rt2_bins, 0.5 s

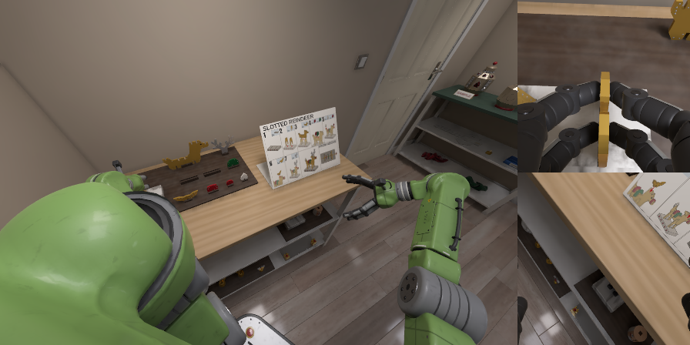R 623 -12 140, -9 78 -62, 89 34 29, 126, tips 18 -74 147, 18 74 147, -18 74 147, -18 -74 147. L 243 710 126, 36 61 -71, 86 -51 0, 0, tips 19 8 146, 18 -8 146, -18 -8 146, -18 8 146. Base. Head 33 45. Camera 102 45 680, 59 38 -71, 54 -84 0

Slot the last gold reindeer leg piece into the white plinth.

0 128 128 128 128 128 128 0 128 128 128 128 128 128 128 128 128 128 128 128 128 128 119 128 128 128 255 128 128 128 128 128 128 128 128 128 128 128 128 128 128 128 128 128
